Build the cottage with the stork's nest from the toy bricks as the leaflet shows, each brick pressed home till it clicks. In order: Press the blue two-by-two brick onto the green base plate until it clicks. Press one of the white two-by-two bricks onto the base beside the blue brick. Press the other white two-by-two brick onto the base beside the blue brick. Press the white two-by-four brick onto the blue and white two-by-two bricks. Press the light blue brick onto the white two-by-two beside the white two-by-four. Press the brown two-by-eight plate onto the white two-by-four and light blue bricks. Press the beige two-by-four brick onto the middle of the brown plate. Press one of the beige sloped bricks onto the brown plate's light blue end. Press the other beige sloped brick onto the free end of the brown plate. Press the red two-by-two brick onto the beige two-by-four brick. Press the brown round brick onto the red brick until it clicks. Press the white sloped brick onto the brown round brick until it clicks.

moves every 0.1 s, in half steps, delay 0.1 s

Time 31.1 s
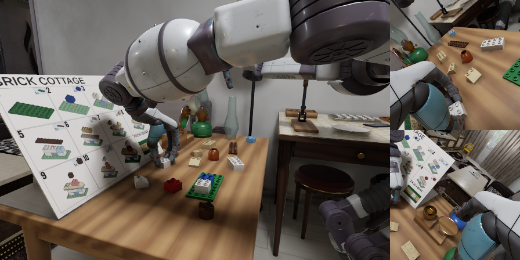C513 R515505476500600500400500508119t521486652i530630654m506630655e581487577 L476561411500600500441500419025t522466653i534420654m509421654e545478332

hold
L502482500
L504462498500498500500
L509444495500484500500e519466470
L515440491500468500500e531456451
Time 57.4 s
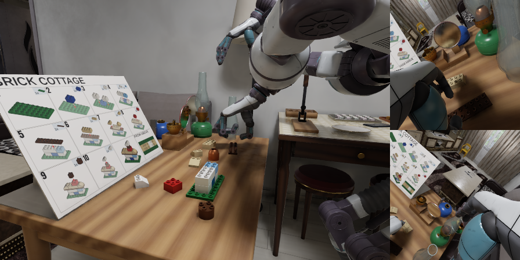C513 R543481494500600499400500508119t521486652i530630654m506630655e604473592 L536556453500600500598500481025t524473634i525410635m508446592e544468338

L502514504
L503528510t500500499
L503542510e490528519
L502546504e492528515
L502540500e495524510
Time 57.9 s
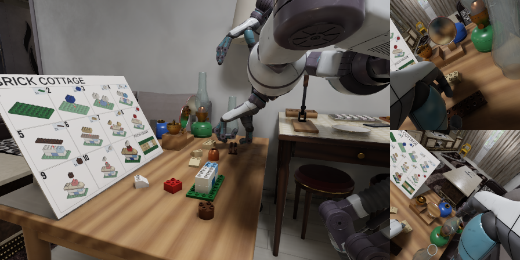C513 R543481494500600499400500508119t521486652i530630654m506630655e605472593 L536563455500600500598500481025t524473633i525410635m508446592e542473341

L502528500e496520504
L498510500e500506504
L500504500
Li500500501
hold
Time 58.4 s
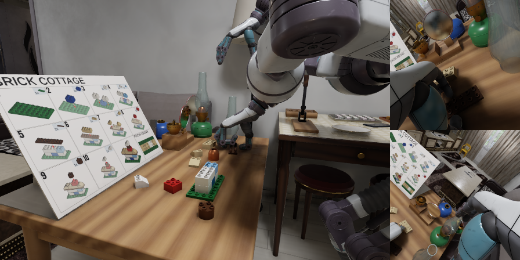C513 R543481494500600499400500508119t521486652i530630654m506630655e605473593 L536567455500600500598500481025t524473633i525410634m508446592e541475342

Lt500499500i500501501
Lt500495501i500504501
hold
Lt500496500i500505500
L502502500i500505501
Lt500499500
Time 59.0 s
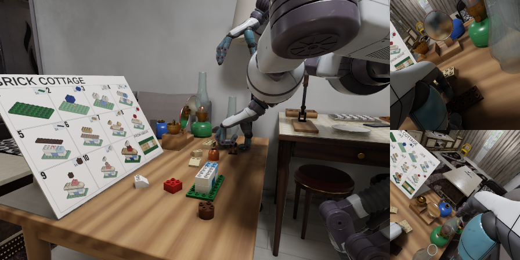C513 R543481494500600499400500508119t521486652i530630654m506630655e605473593 L536567455500600500598500481018t524468633i525414635m508446592e541475342

Lt500499500i500504501
Lt500498500i500505500
Lt501497500i501505500
L500502500t500496500i500502500
Lt500500499
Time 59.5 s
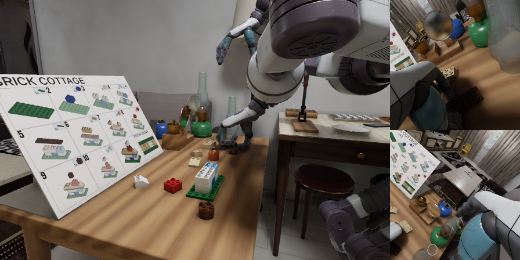C513 R543481494500600499400500508119t521486652i530630654m506630655e605473593 L536567455500600500598500480013t524466634i526419635m508446592e541475342

Lt500498499i500503499m500500496
hold
Lt501497499i501504499m500500496
L500500498m500500496
Lm500500496
Lt500497499m500500496
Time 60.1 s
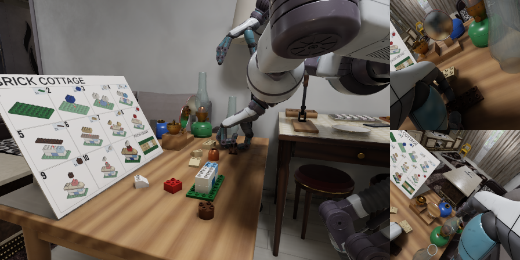C513 R543481494500600499400500508119t521486652i530630654m506630655e605473593 L536567455500600500598500480013t525466633i526420635m508446586e541475342

Lm500500496
L500502500500498500500
Lm500499497
hold
R500500500 L500500500
L500494500
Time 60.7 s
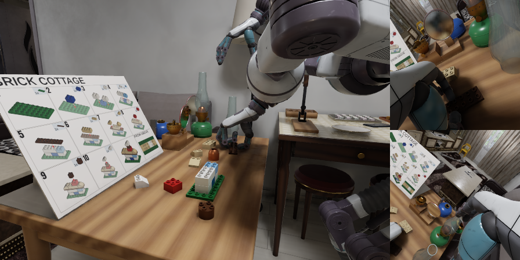C513 R543481494500600499400500508119t521486652i530630654m506630655e605473593 L536567455500600500598500481013t524466633i526420635m508445581e541475342

L500488500
L500482500
L500478500
L498468498
L497458492e510468485
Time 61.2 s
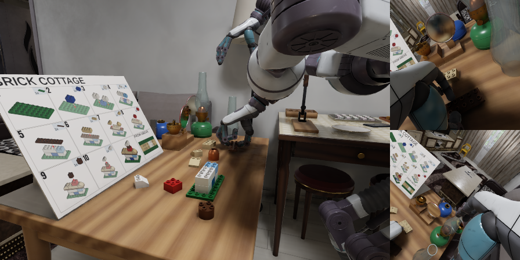C513 R543481494500600499400500508119t521486652i530630654m506630655e605473593 L536563455500600500598500481013t524466633i526420635m508445581e542472341

L489454469500502500500e522464458
L481456446e535468431
Re498500500 L470466423500504498500e550480403
L463472410502504500500e559488391
L460484401500506498500e570496384
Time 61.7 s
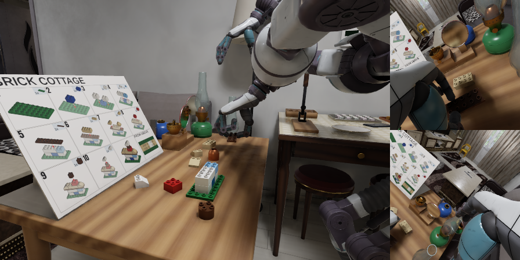C513 R543481494500600499400500508119t521486652i530630654m506630655e605473593 L532552442500600500598500479013t524466633i526420635m508445581e552466322

L458478403500506500500e573494393
L460484403500506500500e577504399
L460484401e578504409
L462494400500504500500e579512416
L460488401500506500500e583512418
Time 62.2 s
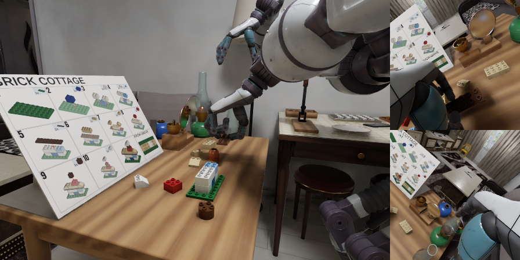C513 R543481494500600499400500508119t521486652i530630654m506630655e605472593 L521548417500600500597500475013t524466633i526420635m508445581e572466297

L462494400500506500500e582518426
L464494400500504500500e581514432
L466498400500504500500e576520441
Re500498498 L468504402500506500500e574522449
L469508412e563518458
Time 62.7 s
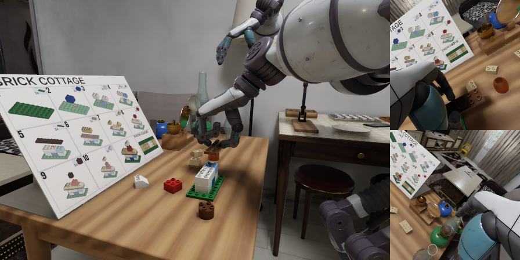C513 R543481494500600499400500508119t521486652i530630654m506630655e605472593 L512547391500600500595500470013t524466633i526420635m508445581e592471281

L473512427500504500500e547518471
L481516454e528510483
L490522479
L495516493
hold
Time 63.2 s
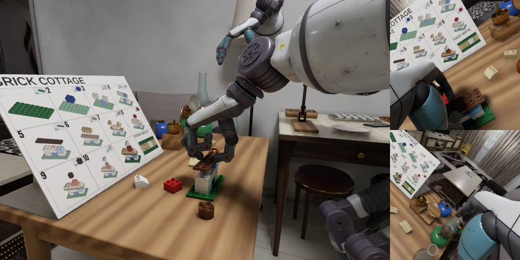C513 R543481494500600499400500508119t521486652i530630654m506630655e605473593 L507551378500600501595500467013t524466633i526420635m508445581e598474277

L500500500
hold
hold
L500506500504496498500
L502514500506494499500
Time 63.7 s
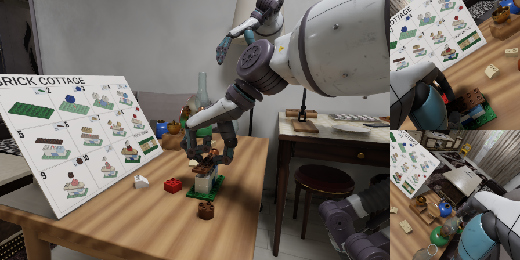C513 R543481494500600499400500508119t521486652i530630654m506630655e605473593 L507552378500600501595500468013t524466633i526420635m508445581e599474277

L502518500
L502518500502498498500
hold
L500504500500500500500
hold
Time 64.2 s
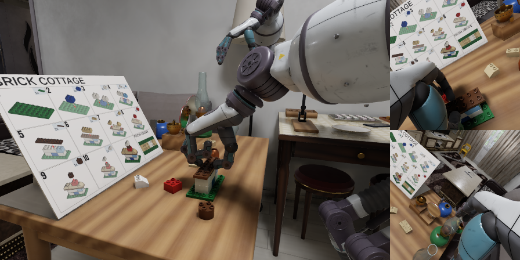C513 R543481494500600499400500508119t521486652i530630654m506630655e605473593 L507554378501600504596500470013t524466633i526420635m508445581e599475276

hold
L500500500
L498494500
L498490500
L496488500
L498492500
hold
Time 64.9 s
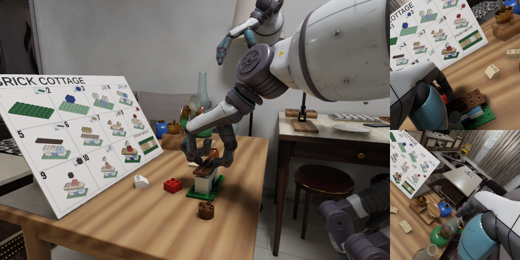C513 R543481494500600499400500508119t521486652i530630654m506630655e605473593 L507553378501600503595500470013t524466633i526420635m508445581e599475277

hold
L502504498504498498500
L502508498508496499500
L502512498508498499500
L500514498
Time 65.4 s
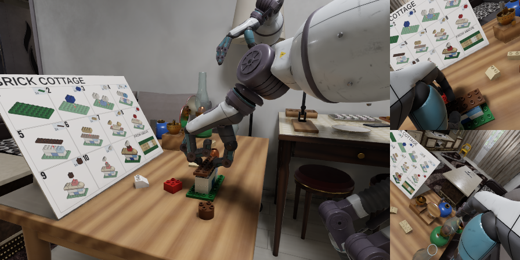C513 R543481494500600499400500508119t521486652i530630654m506630655e605473593 L507554378502600508596501472013t524466633i526420635m508445581e600476276

hold
hold
L500504500
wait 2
L500500500
L500494500
L498490500
L496488500
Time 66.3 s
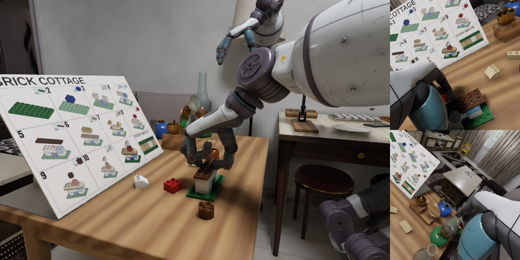C513 R543481494500600499400500508119t521486652i530630654m506630655e605473593 L507554378502600508596501472013t524466634i526420636m508445581e600476276

L498492500
hold
hold
hold
L500504500
L502510500
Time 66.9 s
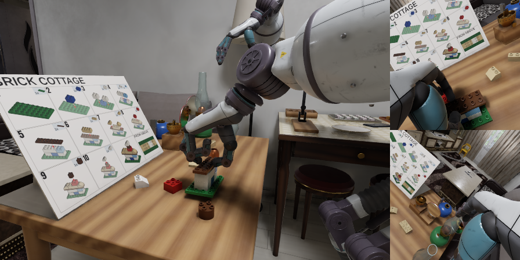C513 R543481494500600499400500508119t521486652i530630654m506630655e605473593 L507553378502600508596501472013t524466634i526420636m508445581e600476276

L502514500
L500514500
hold
L500508500
hold
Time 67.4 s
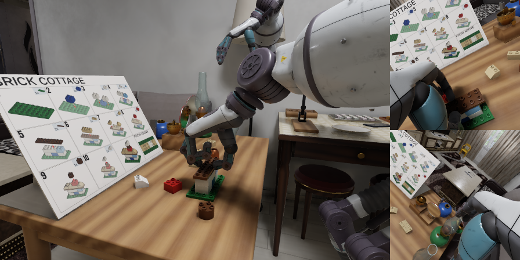C513 R543481494500600499400500508119t521486652i530630654m506630655e605473593 L507555378502600508596501472013t524466633i526420635m508445581e600477276

hold
L500502500t500499499i500502499
L500498500t500500501i500501500e498494502
L500494500t500501500i500499500e500492500
L500488500e504494500
L506480497t500502500i500498500m500500501e508494499
L511474495t500501500i499497500m500501506
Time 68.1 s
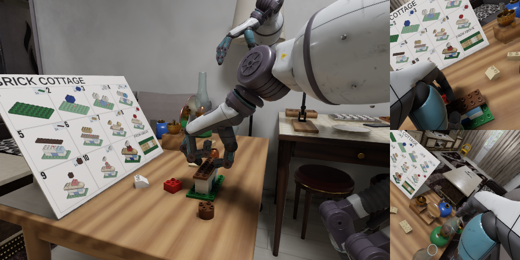C513 R543481494500600499400500508119t521486652i530630654m506630655e605473593 L508552378502600508596501472015t524467633i526419635m508445581e601476275

L509480495t500499500m500500507
Lt500499500m500500508
Lm500500506
Lm500501505
Lt500498500i500502500m500500503
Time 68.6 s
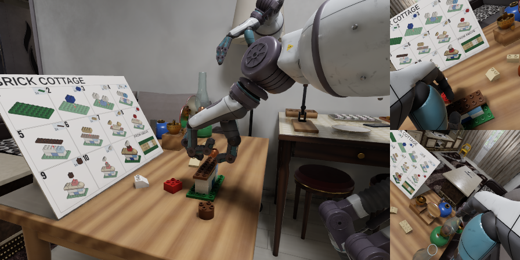C513 R543481494500600499400500508119t521486652i530630654m506630655e605473593 L509550377502600508596501472015t524467633i525416635m508446591e603475275

Lt500495500i501505500
hold
Li501505500
Li500505500
Lt500499500i500505500
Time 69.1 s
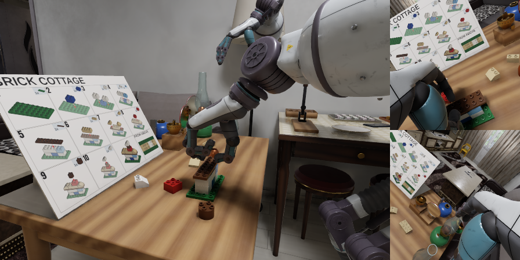C513 R543481494500600499400500508119t521486652i530630654m506630655e605473593 L509550377502600508596501472007t524462634i526424636m508445593e603475275

Lt500498500i500505500
Lt500497500i501505500
Lt500496500i501505500
Lt500496500i501505500
Lt500496500i500505500
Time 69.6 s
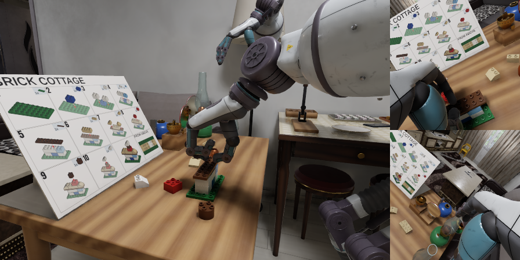C513 R543481494500600499400500508119t521486652i530630654m506630655e605473593 L509550377502600508596501472000t524458634i528430636m508445593e603475275

Lt500496500i500505500
Lt500496500i500503500
Lt500495500
Lt500495500
L500502500t500495500
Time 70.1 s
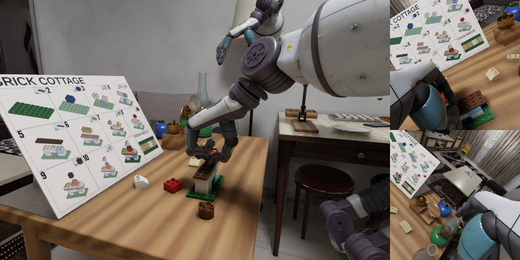C513 R543481494500600499400500508119t521486652i530630654m506630655e605473593 L509550377502600508596501472000t524452634i528434636m508445593e603475275

L500504500t501495497i501505497m500500499
L500504500t500499498i500503498m500501496
L500504500t500499498
L500506500i500502499m500500496
L500506500m500500496
